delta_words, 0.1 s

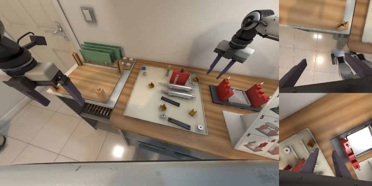R 431 382 427, 0 100 0, 64 0 -76, 45. L -295 322 201, 0 100 0, 100 0 2, 128. Base. Camera 491, 0 80 61, 100 0 0

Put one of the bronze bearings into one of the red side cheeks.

R left 17 down 6 away 20 cw 9
